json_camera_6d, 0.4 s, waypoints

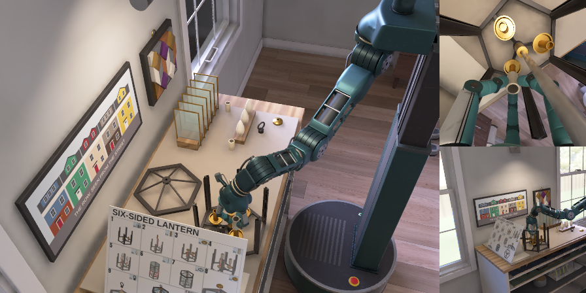R 50 230 1362, 4 69 73, 100 -7 1, 19, tips 0 -17 152, 15 9 152, -15 9 152. Base. Camera 2116, -3 -70 -71
{"arm": {"position": [0.050, 0.230, 1.362], "rotation": [-0.057, -0.723, 0.689, 0.998, -0.069, 0.010], "gripper": 0.019, "thumb": [0.000, -0.017, 0.152], "index": [0.015, 0.009, 0.152], "middle": [-0.015, 0.009, 0.152]}, "base": [0.000, 0.000, 0.000]}

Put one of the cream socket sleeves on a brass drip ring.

{"arm": {"position": [0.051, 0.237, 1.370], "rotation": [-0.056, -0.722, 0.689, 0.998, -0.067, 0.011], "gripper": 0.004, "thumb": [0.000, -0.010, 0.148], "index": [0.003, 0.002, 0.146], "middle": [-0.005, 0.004, 0.147]}, "base": [0.000, 0.000, 0.000]}
